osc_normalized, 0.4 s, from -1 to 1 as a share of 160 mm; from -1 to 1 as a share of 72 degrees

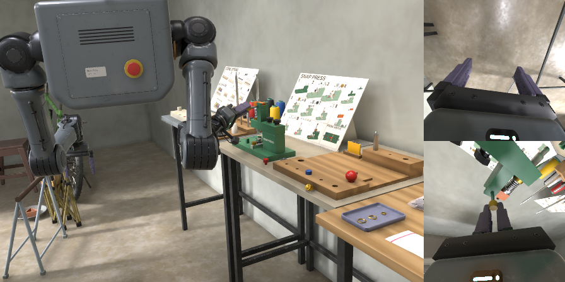R 300 -451 991, 47 -85 25, 68 17 -71, 16. L 469 221 759, 0 0 -100, 0 100 0, 94. Base. Camera -1126 -71 1268, 95 -16 -26, -19 -98 -7

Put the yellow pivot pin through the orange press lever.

[0.012, -0.054, 0.000, 0.000, 0.000, 0.000, 0.99, 0.000, 0.000, 0.000, 0.000, 0.000, 0.000, -1.00, 0.000, 0.000, 0.000]
